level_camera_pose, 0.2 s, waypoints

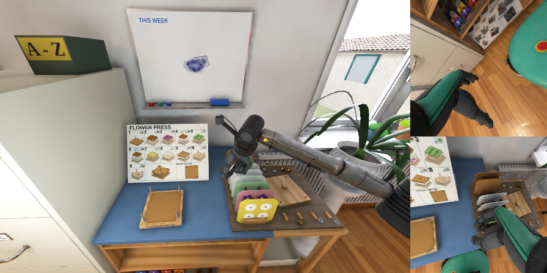R 75 382 393, -45 88 -18, 51 42 75, 17, tips 14 31 125, 24 63 126, 6 63 126, -10 40 66, -21 39 60. L -375 936 -91, -17 92 -35, 7 -34 -94, 96, tips 15 12 123, 21 -106 124, 4 -106 125, -13 -107 122, -28 -104 102. Base. Head -3 26. Camera 1393, 0 50 87, 100 0 0
R519595348455588482551542575017t500500500i500500500m500500500r500500500l500500500 L406734227483592465507466406096t500500500i500500500m500500500r500500500l500500500 B500500500 E500500

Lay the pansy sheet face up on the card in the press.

R524592347465593485544530585018
